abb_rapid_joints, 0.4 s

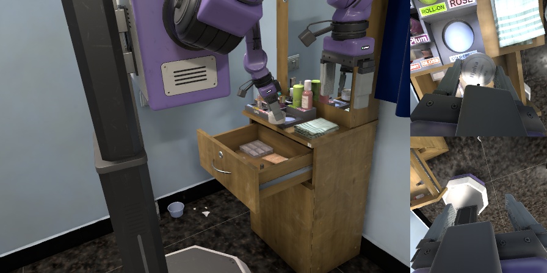R joints 153 47 26 135 -47 -69 77, 365 -214 919, 0 0 -100, 0 -100 0, 94. L joints 123 -1 1 119 -20 18 -3, 452 216 720, 33 -9 -94, -26 -97 0, 61. Torso joints 700. Base. Camera -116 -764 1159, 26 87 -41, 94 -33 -9
T_ROB_R: MoveAbsJ [153.4,46.7,26.0,134.8,-46.6,-69.2,77.0], vmax, fine, tool0;
T_ROB_R: g_MoveTo 94.0;
T_ROB_L: MoveAbsJ [122.8,-1.1,1.4,118.6,-19.5,18.2,-3.1], vmax, fine, tool0;
T_ROB_L: g_MoveTo 60.5;
Set_torso [700.2];
Set_base [0.0,0.0,0.0];

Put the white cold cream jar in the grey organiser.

T_ROB_R: MoveAbsJ [153.5,46.7,25.9,134.9,-46.7,-69.2,77.0], vmax, fine, tool0;
T_ROB_L: MoveAbsJ [119.1,0.3,-0.5,105.6,-10.7,7.5,5.1], vmax, fine, tool0;
T_ROB_L: g_MoveTo 50.5;
Set_base [-0.1,0.0,0.0];
